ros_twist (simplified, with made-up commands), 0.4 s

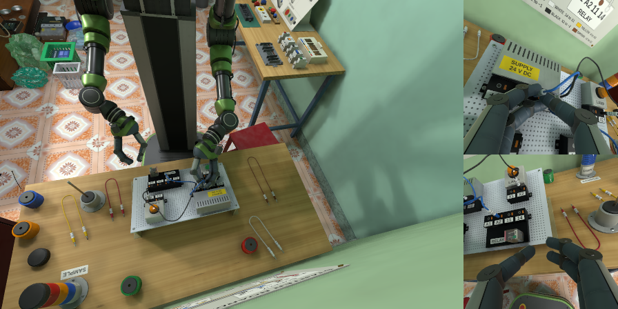R 332 -102 82, 77 23 -59, 18 -97 -14, 16, tips 0 -17 146, 12 16 147, -12 16 146. L 451 143 112, 89 -9 -44, 11 -91 41, 0, tips 0 6 143, 12 -7 145, -12 4 142. Base. Camera 733 119 801, -49 16 -86, 9 99 13

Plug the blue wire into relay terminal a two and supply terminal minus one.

right_twist: {linear: {x: -0.066, y: 0.013, z: 0.041}, angular: {x: -0.01, y: -0.02, z: 0.09}}
right_gripper: {position: 0.016}
right_thumb: {thumb_x: 0.000, thumb_y: 0.000, thumb_z: 0.000}
right_index: {index_x: 0.000, index_y: 0.000, index_z: 0.000}
right_middle: {middle_x: 0.000, middle_y: 0.000, middle_z: 0.000}
left_twist: {linear: {x: -0.010, y: -0.001, z: 0.017}, angular: {x: 0.00, y: 0.00, z: 0.00}}
left_gripper: {position: 0.000}
left_thumb: {thumb_x: 0.000, thumb_y: 0.080, thumb_z: 0.049}
left_index: {index_x: 0.000, index_y: -0.067, index_z: 0.033}
left_middle: {middle_x: 0.000, middle_y: -0.041, middle_z: 0.023}
cmd_vel: {linear: {x: 0.000, y: 0.000}, angular: {z: 0.000}}
